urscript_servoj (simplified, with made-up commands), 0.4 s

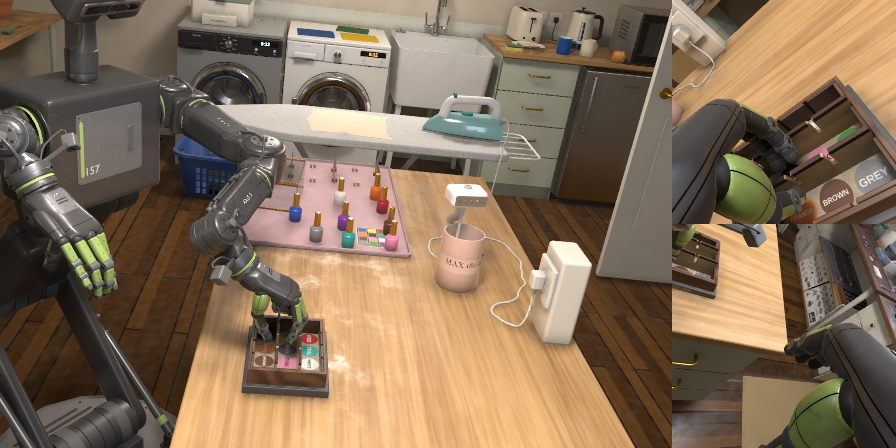R joints 143 86 -122 131 84 -73 39, 387 -313 1057, 0 0 -100, 99 15 0, 96, tips 15 -12 123, 21 106 124, 4 106 125, -13 107 122, -28 104 102. L joints 83 -6 -94 64 45 -96 107, 579 -43 900, 8 6 -100, -80 -59 -10, 20, tips 15 -28 124, 23 -63 125, 7 -63 124, -10 -41 60, -21 -40 54. Torso joints 397. Base. Camera 1207 -950 1626, -47 78 -41, 83 55 11
right: servoj([2.5007, 1.4933, -2.1379, 2.2919, 1.4595, -1.2802, 0.6793])
right: rq_move(0)
right: set_thumb([0.015, -0.012, 0.123])
right: set_index([0.021, 0.106, 0.124])
right: set_middle([0.004, 0.106, 0.125])
right: set_ring([-0.013, 0.107, 0.122])
right: set_little([-0.028, 0.104, 0.102])
left: servoj([1.4554, -0.1042, -1.6449, 1.1137, 0.7807, -1.6813, 1.8609])
left: rq_move(201)
left: set_thumb([0.015, -0.028, 0.124])
left: set_index([0.023, -0.063, 0.125])
left: set_middle([0.007, -0.063, 0.124])
left: set_ring([-0.010, -0.041, 0.060])
left: set_little([-0.021, -0.040, 0.054])
set_torso([0.397])
set_base([0.000, 0.000, 0.0000])

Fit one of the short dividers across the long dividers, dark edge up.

left: servoj([1.4640, -0.1027, -1.6367, 1.1189, 0.7840, -1.6908, 1.8556])
left: set_thumb([0.015, -0.029, 0.124])
left: set_index([0.023, -0.064, 0.125])
left: set_middle([0.007, -0.064, 0.125])
left: set_ring([-0.010, -0.041, 0.064])
left: set_little([-0.021, -0.039, 0.060])
set_base([0.000, 0.000, -0.0003])
